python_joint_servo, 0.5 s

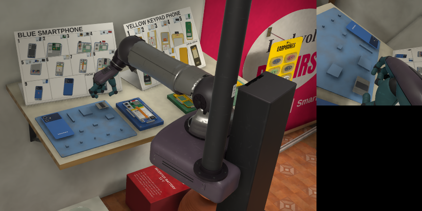R joints 7 90 -56 44 99 85 -121, 670 -154 45, 1 2 -100, 39 92 2, 28, tips 16 17 107, 16 77 108, 6 43 74, -10 40 66, -22 39 60. Torso joints 857. Base. Camera -525 971 1042, 53 -66 -53, -75 -66 7
arm.servo_j([0.115, 1.568, -0.971, 0.766, 1.724, 1.477, -2.113])
arm.gripper.move(0.028)
arm.move_thumb(0.016, 0.017, 0.107)
arm.move_index(0.016, 0.077, 0.108)
arm.move_middle(0.006, 0.043, 0.074)
arm.move_ring(-0.010, 0.040, 0.066)
arm.move_little(-0.022, 0.039, 0.060)
torso.move(0.857)
base.move(0.000, 0.000, 0.000)

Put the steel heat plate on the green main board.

arm.servo_j([0.180, 1.650, -0.977, 0.576, 1.704, 1.506, -2.108])
arm.move_middle(0.006, 0.043, 0.075)
arm.move_little(-0.021, 0.039, 0.060)
